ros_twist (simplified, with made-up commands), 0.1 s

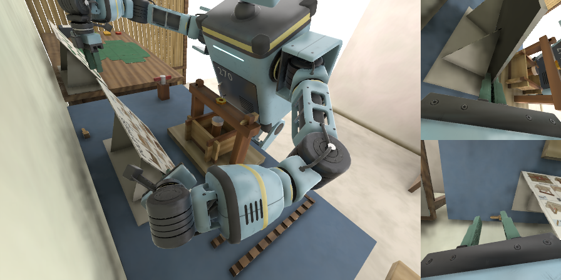R 561 -306 246, -3 7 -100, -32 94 8, 40. L 538 245 159, -34 -76 -55, -86 2 51, 3. Base. Camera 677 543 567, -51 -57 -65, -80 59 11

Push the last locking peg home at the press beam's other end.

right_twist: {linear: {x: 0.055, y: 0.036, z: -0.052}, angular: {x: 0.04, y: -0.01, z: -0.71}}
right_gripper: {position: 0.040}
left_twist: {linear: {x: 0.000, y: 0.000, z: 0.000}, angular: {x: 0.00, y: 0.00, z: 0.00}}
left_gripper: {position: 0.000}
cmd_vel: {linear: {x: 0.000, y: 0.000}, angular: {z: 0.00}}
